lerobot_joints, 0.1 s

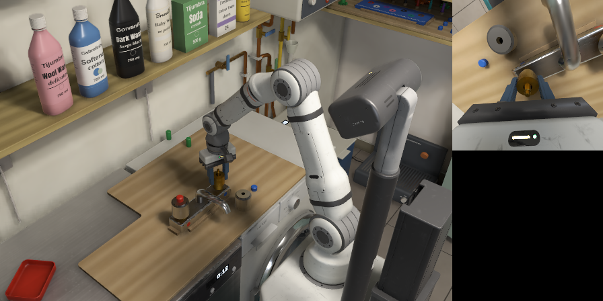R joints 5 21 117 -1 43 -164, 511 -43 92, -1 -1 -100, 35 94 -1, 41. Torso joints 480. Base. Camera -306 886 1147, 51 -61 -61, -77 -64 0
{"j1.pos": 5.3, "j2.pos": 20.6, "j3.pos": 116.7, "j4.pos": -0.6, "j5.pos": 43.2, "j6.pos": -164.4, "grip.pos": 37, "t1.pos": 480.4, "forward.pos": 0.0, "left.pos": 0.0, "turn_left.pos": 0.0}

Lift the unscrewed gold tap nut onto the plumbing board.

{"j1.pos": 5.3, "j2.pos": 20.2, "j3.pos": 116.6, "j4.pos": -0.5, "j5.pos": 43.6, "j6.pos": -164.2, "grip.pos": 29, "t1.pos": 480.5, "forward.pos": 0.1, "left.pos": 0.0, "turn_left.pos": 0.0}
